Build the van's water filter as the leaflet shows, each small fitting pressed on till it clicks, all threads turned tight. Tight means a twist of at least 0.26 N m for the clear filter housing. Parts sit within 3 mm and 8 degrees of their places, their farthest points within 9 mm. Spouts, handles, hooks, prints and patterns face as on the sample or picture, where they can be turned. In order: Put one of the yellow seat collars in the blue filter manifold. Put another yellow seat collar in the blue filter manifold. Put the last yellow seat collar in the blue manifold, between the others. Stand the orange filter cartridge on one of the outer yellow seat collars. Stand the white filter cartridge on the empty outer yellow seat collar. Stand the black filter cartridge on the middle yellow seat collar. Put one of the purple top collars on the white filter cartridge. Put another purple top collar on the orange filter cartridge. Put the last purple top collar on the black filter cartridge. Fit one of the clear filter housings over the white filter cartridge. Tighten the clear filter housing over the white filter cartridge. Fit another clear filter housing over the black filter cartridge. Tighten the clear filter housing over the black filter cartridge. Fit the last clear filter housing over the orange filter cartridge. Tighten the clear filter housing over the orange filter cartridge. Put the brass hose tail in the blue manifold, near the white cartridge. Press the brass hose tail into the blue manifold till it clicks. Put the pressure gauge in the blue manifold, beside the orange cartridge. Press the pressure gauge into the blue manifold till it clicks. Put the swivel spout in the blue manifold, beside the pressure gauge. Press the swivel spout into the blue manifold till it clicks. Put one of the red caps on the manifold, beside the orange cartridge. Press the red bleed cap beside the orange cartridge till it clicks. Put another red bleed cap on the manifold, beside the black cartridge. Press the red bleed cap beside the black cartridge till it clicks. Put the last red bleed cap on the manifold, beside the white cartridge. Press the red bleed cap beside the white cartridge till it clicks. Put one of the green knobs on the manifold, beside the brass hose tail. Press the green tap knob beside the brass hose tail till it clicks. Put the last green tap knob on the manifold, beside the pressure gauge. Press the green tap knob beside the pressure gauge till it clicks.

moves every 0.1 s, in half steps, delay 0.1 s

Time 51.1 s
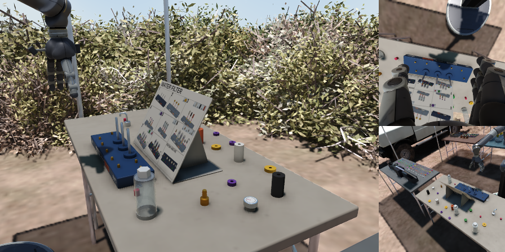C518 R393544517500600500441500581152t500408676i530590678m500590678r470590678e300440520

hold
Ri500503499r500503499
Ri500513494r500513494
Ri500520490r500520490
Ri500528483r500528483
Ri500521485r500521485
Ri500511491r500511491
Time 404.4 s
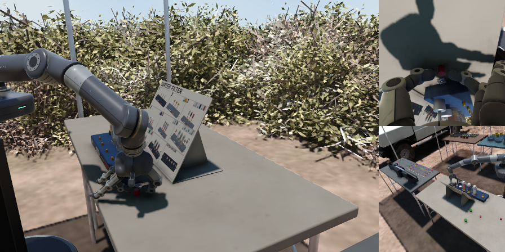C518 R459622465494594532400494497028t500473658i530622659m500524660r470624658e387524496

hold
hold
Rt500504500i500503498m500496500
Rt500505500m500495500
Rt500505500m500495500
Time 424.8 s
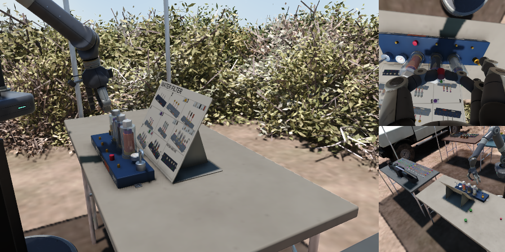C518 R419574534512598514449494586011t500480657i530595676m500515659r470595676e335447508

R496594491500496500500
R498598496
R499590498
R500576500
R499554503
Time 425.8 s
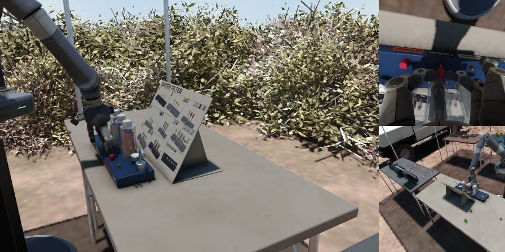C518 R418606532511598514446494584011t500480657i530595676m500515659r470595676e353459502

R500502500
R500510500502500495500
R499518503503500492500
R498518501502500495500
R500516500
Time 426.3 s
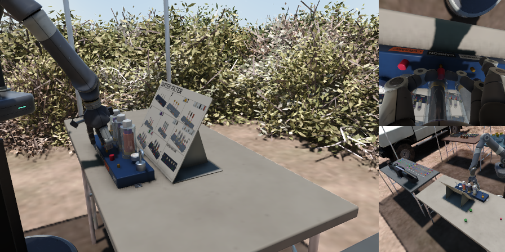C518 R418608532515598515446495584011t500480657i530595676m500515659r470595676e355460502

R500516500
R500514500
R500510500
hold
hold
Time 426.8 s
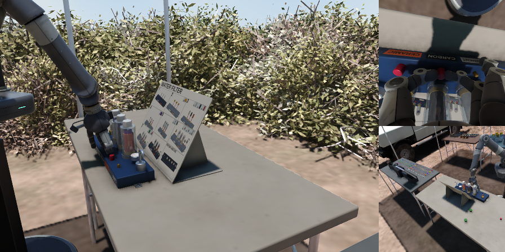C518 R418612532515598516446495584011t500480657i530595676m500515659r470595676e356462502

Rt500513493m500479488
R500502500t500505498m500492497
Rt500499500m500500501
R501500502t500498500m500502500
R503494501t500497499m500503499
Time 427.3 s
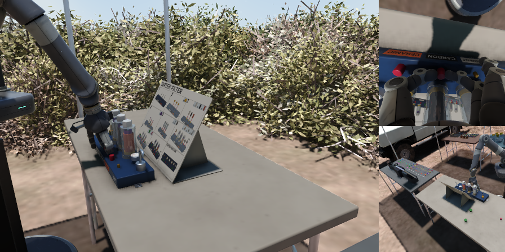C518 R418612532515598516446495584015t500478657i530595676m500516660r470595676e357462502

R504486500t500496500m500503499
R504476500
R504470500t500499500i500510495m500503500r500510495
R504480500i500519490r500517491
R503494501t500501501i500520488r500520488
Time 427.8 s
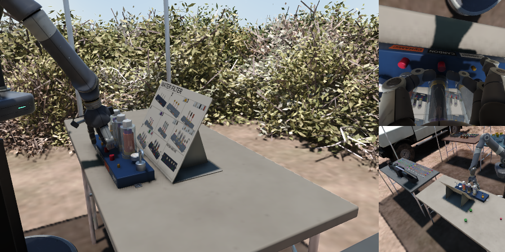C518 R419606533515598515446495584022t500475657i530605672m500520659r470604672e353460502

Ri500515490r500516489
R500500500i500510492r500512490
Rt500505500i500510491m500496500r500510492
Rt500505500
R500502500t500505500m500496501
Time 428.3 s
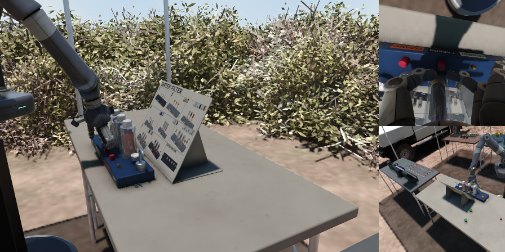C518 R419606533515598516446495584016t500479658i530620661m500518660r470625657e353460501

R500504500t500504500m500496500
Rt500503500m500495500
R500502500t500503500m500495500
R500502500t500504500m500495500
R500508500t500504500m500495500
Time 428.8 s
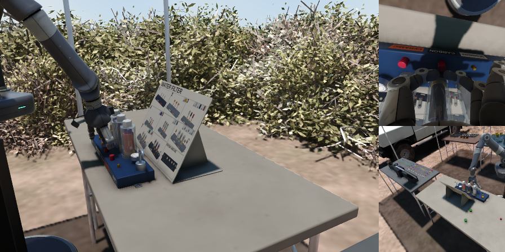C518 R419607533515598516446495584005t500483658i530619662m500512660r470625657e354460501

R500512500t500504500m500495500
R499516498t500503500m500496500
R498522501t500503501
R498528501
R496534502
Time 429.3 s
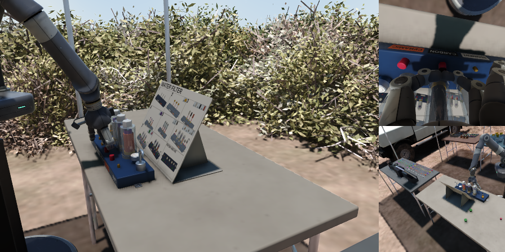C518 R420609532516598515446496584000t500489655i530619662m500508658r470625657e356461502

R496534502
R496534502
Rt500501500i500504497m500493498r500498502
Rt500507497i500501500m500483492r500495505
R496520502t500513493i500496503m500476485r500491507
R495506503t500512495i500491507m500477487r500491507
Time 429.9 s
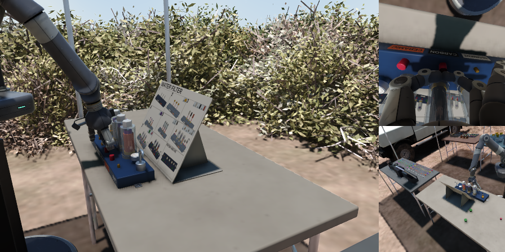C518 R420609532515598515446495584000t500489652i530621661m500507655r470621660e356462502

R496498500i500492506r500492506
R496494500t500512495i500495503r500492505
R498494501t500499505i500514488m500501504r500510491
Rt500501504r500513490
Rt500500502
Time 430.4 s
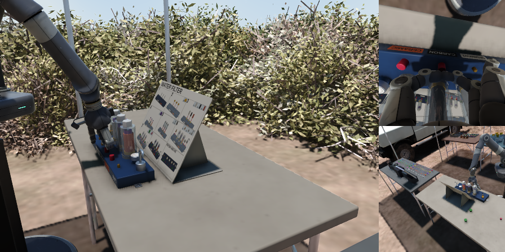C518 R419608533515598515446495584000t500489656i530612668m500507659r470617663e355461501

Rt500506497i500508494m500488493r500501500
R500502500t500512492i500501499m500478485r500494505
R500500500t500516489i500497502m500472479r500492507
R500490500t500512492i500497502m500479484r500496504
R500478500t500499497i500502498m500497494r500502499
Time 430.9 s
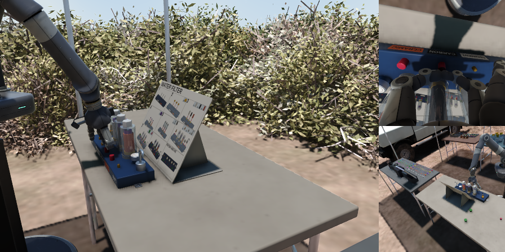C518 R420608533515598516446495584000t500490656i530617663m500506659r470619662e354460501

R498458501t500487502i500507494m500514500r500506495
R500438504t500484503i500507494m500518501
R499420512500498500500t500486503m500516503r500505496
R498410523500496500500t500492501
R496412538501494502500
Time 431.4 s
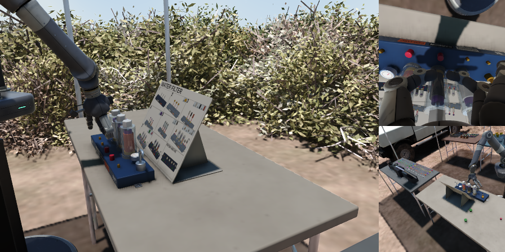C518 R419591535515598515445495583024t500475658i530624657m500523660r470624658e342451504

R496420551501492502500
R497434566501488502500r500502498
R496448578500486500500
R495464585500486500500
R493478590501486502500
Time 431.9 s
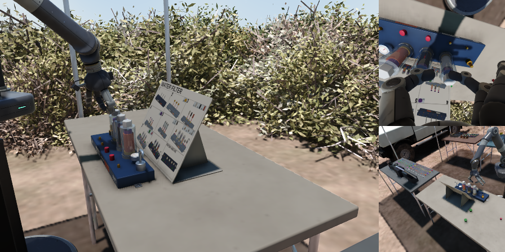C518 R418573552514598517437496578028t500473658i530624657m500524660r470623659e335445513

R492492593501486502500
R494504592501486502500
R494516592501486502500
R493526590500486500500
R493534590500484500500
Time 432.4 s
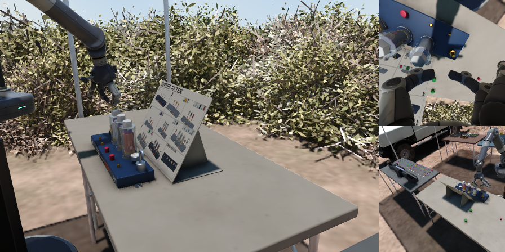C518 R416573577509598518427495568028t500473658i530624657m500524660r470623659e345448520

R492536588500484500500
R494538588500486500500
R494538588500486500500
R492538588500486500500
R493538586500486500500
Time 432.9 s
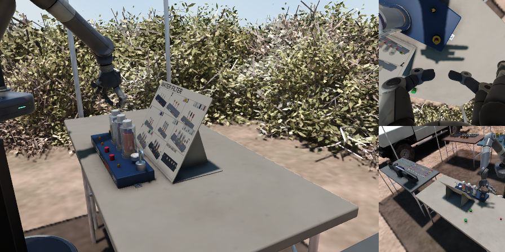C518 R414584602506598518418494557028t500473658i530624657m500524660r470623659e360457531

R494538588502486499500
R492538588502486499500
R492538588500486500500
R492538588499486498500
R494538588499488498500
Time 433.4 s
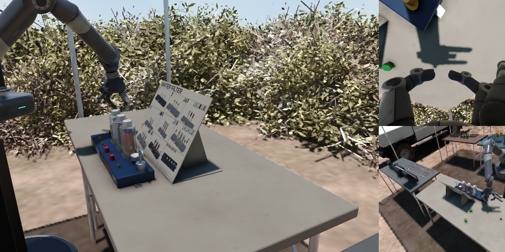C518 R412595627503598518411494546028t500473658i530624657m500524660r470623659e371468548

R493538586502488499500
R493538586502486499500
R494538588500486500500
R492538588500486500500
R492538588502486499500
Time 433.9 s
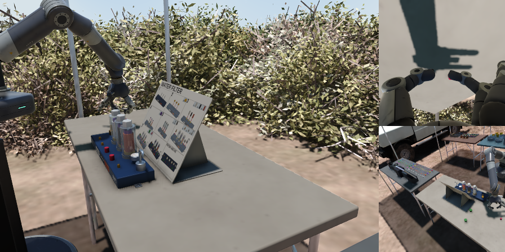C518 R410605652500598518406494534028t500473658i530624657m500524660r470623659e377484566

R494536579502488499500
R495534567500490500500
R496526551501492497500
R496516533501494497500
R498506514
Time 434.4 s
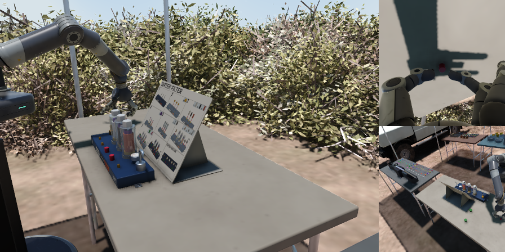C518 R408615670498598517403494524028t500473658i530624657m500524660r470623659e378496579

R500502504
hold
hold
hold
hold
R500510500
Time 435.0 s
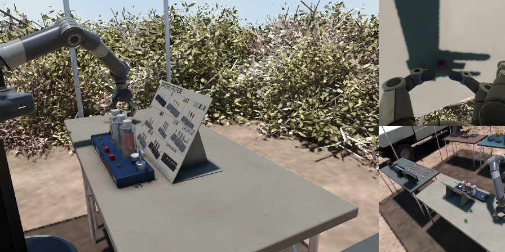C518 R408615671499598518403494524028t500473658i530624657m500524660r470623659e377497580

R500520500
R500526500
R502524499
R500520500
R500516500
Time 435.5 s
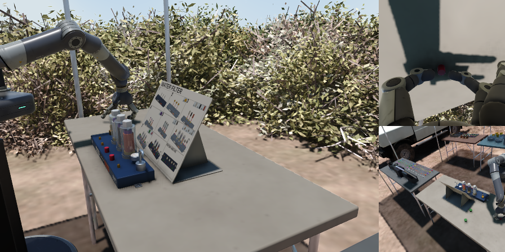C518 R408621671499598518403494524028t500473658i530624657m500524660r470623659e378501581

R500508500
hold
hold
R499500498t500505500m500496500r500502498
Rt500506500m500495500
Rm500495500
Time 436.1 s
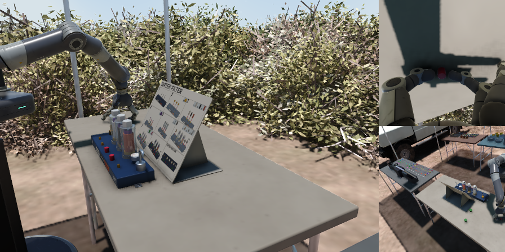C518 R408623671499598518403494524024t500475658i530624657m500523660r470623659e379501581

Rt500504500m500495500
Rm500495500
Rt500503500m500495500
Rt500502498i500499501m500495497r500502498
Rt500508494i500495505m500484490r500499501
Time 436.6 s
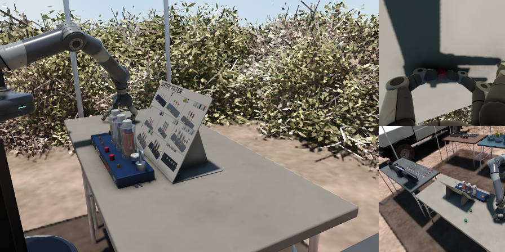C518 R408622671499598518403494524015t500479659i530624657m500517661r470622659e379501581

Rt500515490i500493506m500475483r500495504
Rt500516490i500492506m500474483r500492506
R500496500t500517491i500492506m500473484r500491507
R500488500i500492506r500492506
R499474498i500492505r500492505
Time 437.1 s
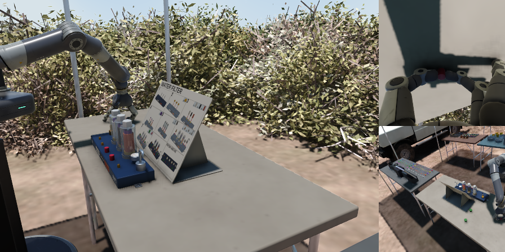C518 R408622671499598518403494524011t500481657i530614665m500515659r470613666e378501581

R496458491i500492505m500473483r500496503
R490448480500502500500i500492505r500496502
R483448464501506502500i500492505r500496502
R477452449501510502500i500492504r500498501
R473464431500514500500i500495502r500496502
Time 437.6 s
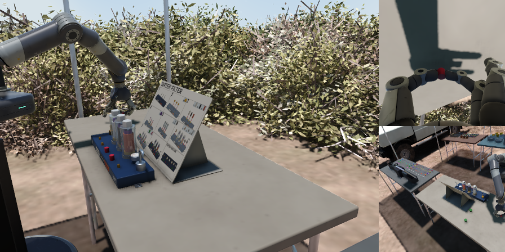C518 R405610666499598518404494527011t500481657i530602673m500515659r470604672e376487573

R468476420498514501500i500496501r500495502
R470482415498514501500i500496501r500496502
R474482415498516501500r500496502
R476484414499516503500r500495502
R478484413499516503500
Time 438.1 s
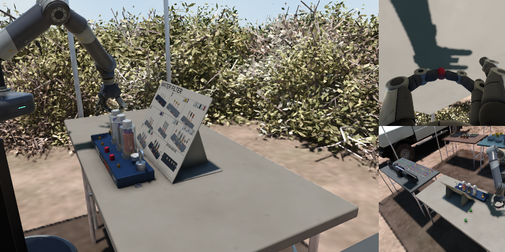C518 R398604643502598518409495541011t500481657i530594676m500515659r470599675e369470559

R484484412498516501500
R487482413498516501500
R488484412500516500500
R493484412500516500500
R497484412498514501500
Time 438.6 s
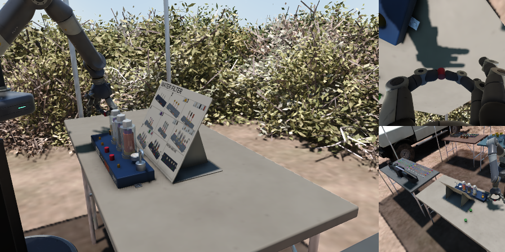C518 R394599619505598518416494554011t500481657i530594676m500515659r470595676e360457544

R500482413498516501500
R504484411499516503500
R508484412499516503500
R514484413500516500500
R516484414500516500500
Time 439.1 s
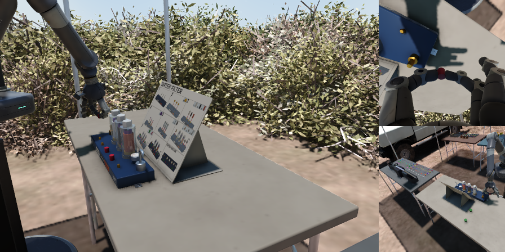C518 R395594594507598517426494567011t500481657i530594676m500515659r470595676e350450530

R516486414498516501500
R521490414498516501500
R525502419500514500500
R527516422500514500500
R526534425498514501500
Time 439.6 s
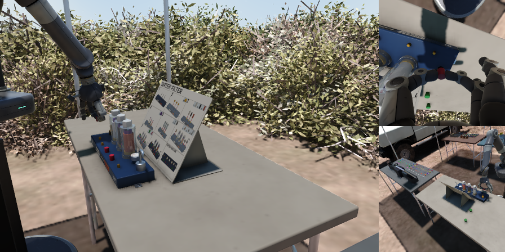C518 R401593571510598516436494577011t500481657i530594676m500515659r470595676e346449519

R529544431498514501500
R527546440499512498500
R521542447499510498500
R515530462
R509518478500504500500
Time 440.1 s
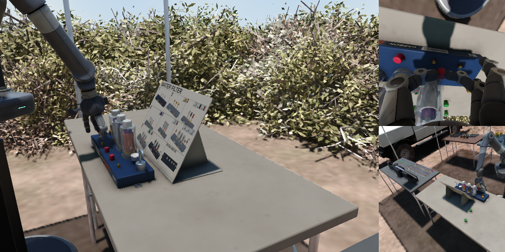C518 R407604554511598515445494583011t500481657i530594676m500515659r470595676e353455513

R506508490
hold
hold
hold
R498510501501500497500
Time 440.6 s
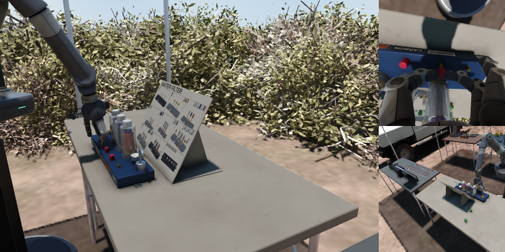C518 R409606552511598515446494584011t500481657i530594676m500515659r470595676e354456512

R498520501502500495500
R499520503
R498516501
R500514500
R500516500
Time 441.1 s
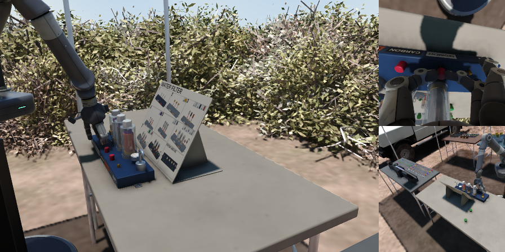C518 R408610552513598515446494584011t500481657i530594676m500515659r470595676e357458514

hold
hold
hold
R500502500t500509495m500485492
Rt500500499m500499500
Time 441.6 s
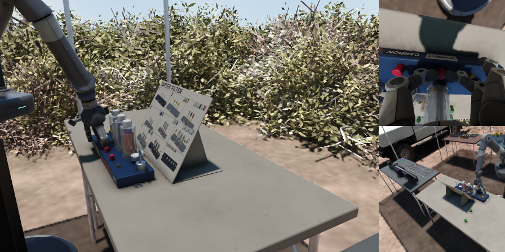C518 R408612552513598515446494584011t500481657i530594676m500515659r470595676e358459514

Rt500498500m500501500
Rt500497500m500502500
R501496502t500497500m500503500
R503486501t500497500i500502499m500503500r500502499
R505474502i500504498m500503500r500504498
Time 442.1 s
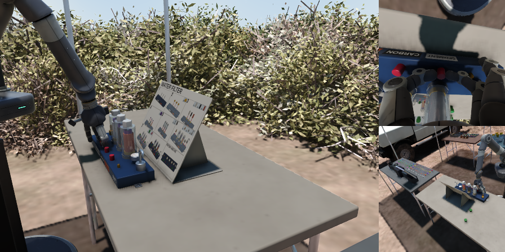C518 R408611552513598515446494584018t500477657i530594676m500519660r470595676e357458514

R505470502t500500501i500513493r500514493
R504480500i500516491m500502500r500517490
Ri500520488r500516490
R500500500i500513492r500515489
Ri500509494r500511491
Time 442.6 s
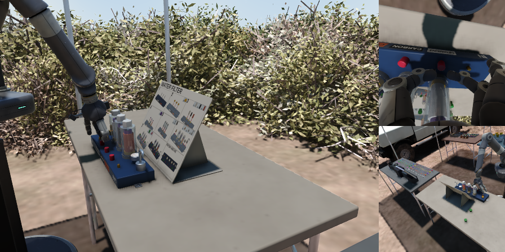C518 R409607553513598515446494584022t500476658i530615665m500522660r470614665e354456513

Rt500504500i500508493m500496500r500509493
R500502500t500505500m500495500
Rm500495500
R500502500t500504500m500495500
Rt500503500i500501500m500495500
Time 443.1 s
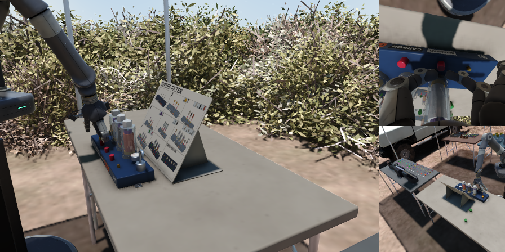C518 R409607553513598515446494584013t500481658i530624657m500517660r470625656e355456513

R500502500t500503500m500495500
R500504500t500504500m500495500
R499508498t500504500m500495500
R499512498t500504500m500495500
R500518500t500503501
